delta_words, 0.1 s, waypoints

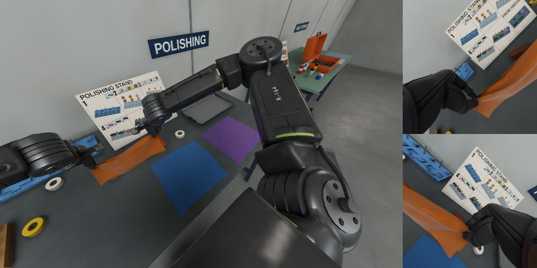R -197 397 386, 0 100 0, -64 0 77, 3, tips 13 33 103, 18 46 105, 4 50 105, -10 42 102, -24 44 91. L -366 397 245, 0 100 0, 64 0 -77, 0, tips 14 -29 104, 16 -42 105, 6 -38 53, -8 -36 47, -18 -35 43. Base. Head -40 45. Camera 569, 0 71 70, 100 0 0

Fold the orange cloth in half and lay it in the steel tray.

R left 1 tipaway 0 close 3t501511496i499493497m499497499r500500500l500501500 L left 1 tipaway 0t501486495i500512494m500500500r500501501l501501500 B500498500
